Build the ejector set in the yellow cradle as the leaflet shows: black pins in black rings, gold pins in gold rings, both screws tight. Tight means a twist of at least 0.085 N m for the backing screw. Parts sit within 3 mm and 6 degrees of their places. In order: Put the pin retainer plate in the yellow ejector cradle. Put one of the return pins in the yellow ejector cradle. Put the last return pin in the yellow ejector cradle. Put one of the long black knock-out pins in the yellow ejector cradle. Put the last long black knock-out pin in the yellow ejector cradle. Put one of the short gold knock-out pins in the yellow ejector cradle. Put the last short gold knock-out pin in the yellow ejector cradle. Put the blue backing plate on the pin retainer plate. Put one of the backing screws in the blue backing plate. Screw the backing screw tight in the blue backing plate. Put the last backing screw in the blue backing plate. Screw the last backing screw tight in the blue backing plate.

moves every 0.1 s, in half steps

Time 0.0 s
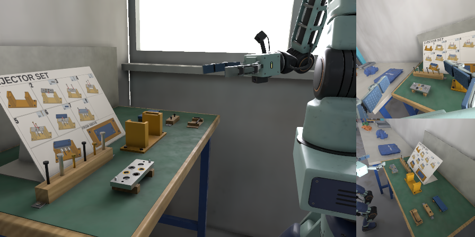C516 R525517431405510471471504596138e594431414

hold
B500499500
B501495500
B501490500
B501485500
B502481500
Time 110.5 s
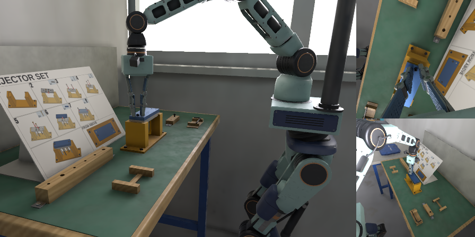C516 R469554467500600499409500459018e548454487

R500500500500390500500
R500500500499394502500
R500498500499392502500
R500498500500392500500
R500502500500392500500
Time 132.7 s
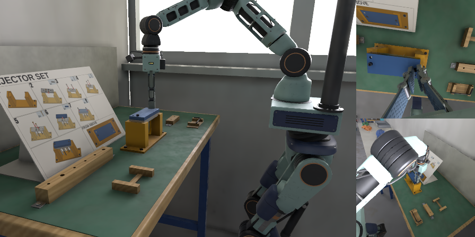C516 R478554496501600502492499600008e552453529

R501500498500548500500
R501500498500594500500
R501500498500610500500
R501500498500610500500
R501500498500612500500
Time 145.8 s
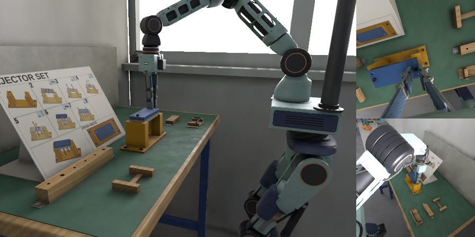C516 R478554495501600502521498598017e552452526

R498500499498436499500
hold
R500500500
R502498501500500500483
hold
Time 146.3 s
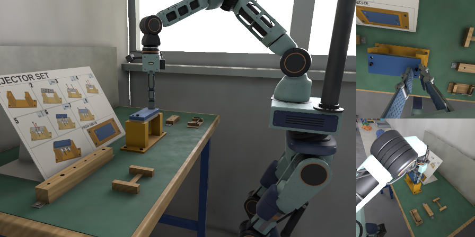C516 R478554495501600501492499600016e552453529

R500500500
hold
hold
hold
hold
hold
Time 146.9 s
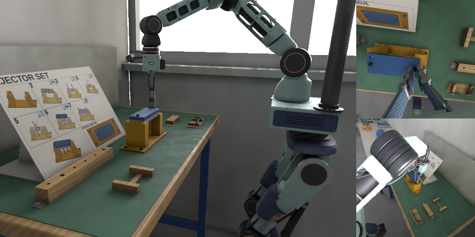C516 R478554496501600501492499600008e552453529

R499500497500548500500
R499500497500594500500
R499502497500610500500
R501502498502610501500
R501502498502612501500
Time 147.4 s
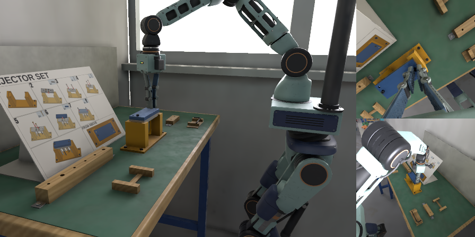C516 R478554496501600501571499571008e553450523

R501502498500610500500
R501502498500610500500
R501502498500610500500
R500502500500612500500
R500502500500610500500
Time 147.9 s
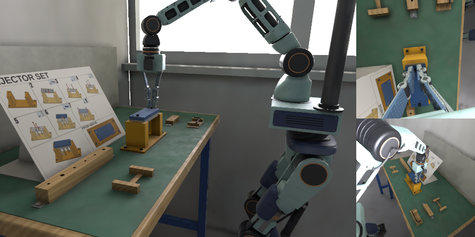C516 R478554495501600501597500474008e554447514

R500502500502612501500
R500502500503610499500
R502502501500610500500
R502502501500612500500
R502502501500612500500
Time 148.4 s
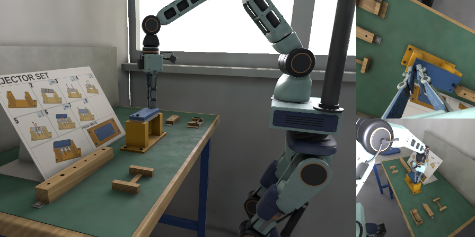C516 R478554495501600501526501404008e555446507

R502502501500610500500
R502502501502610501500
R502502501502612501500
R502502501500610500500
R502502501500610500500
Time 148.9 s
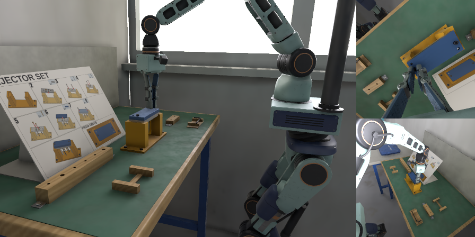C516 R478554495501600501438501422008e556445499

R502502501502612501500
R502502501502612501500
R502502501502610501500
R502502501502610501500
R502502501502610501500
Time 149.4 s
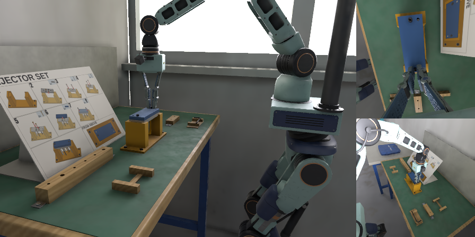C516 R478554495501600501401501515008e556446491

R502502501501610503500
R502502501501612503500
R501502503502610501500
R501502503502612501500
R501502503502598501510
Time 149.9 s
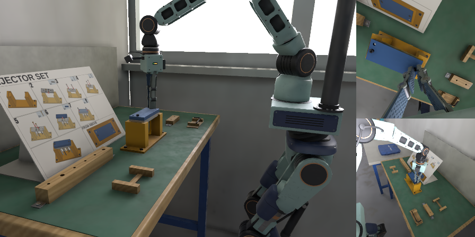C516 R478554495501600500472500596009e556448483

R501502503502520501509
R499502502501436498500
R500500500501400498500
R500500500500392500500
R501500498498390499500
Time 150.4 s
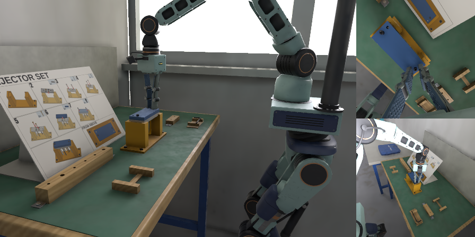C516 R478554495501600501420500560018e556447487

R500500500499392497500
R498500499501392498500
R498500499500392500500
R500500500498390499500
R500500500499392497500
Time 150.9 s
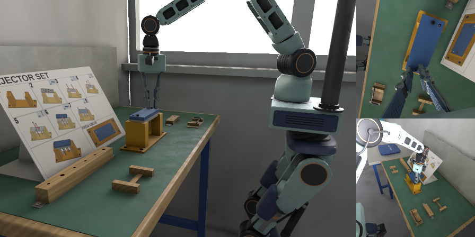C516 R478554495501600501407501463018e556446495

R500500500499394497500
R499500497501392498500
R500500500500392500500
R500500500498394499500
R500500500499394497500
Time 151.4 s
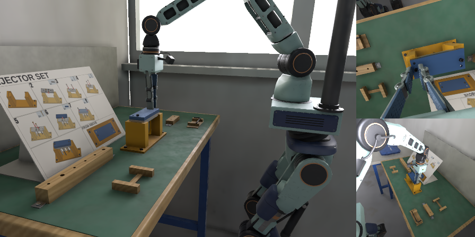C516 R478554495501600501472501404018e555445502

R500500500499394497500
R501500498498390499500
R500500500500392500500
R500500500500392500500
R499500497498392499500
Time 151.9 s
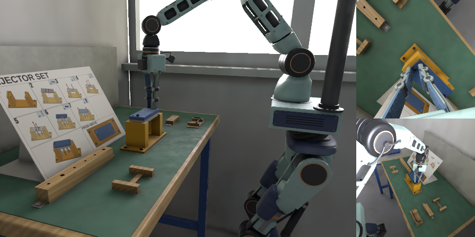C516 R478554495501600501574500433018e555446509

R500500500498394499500
R500500500500400500500
R500500500500438500500
hold
R500500500500496500500
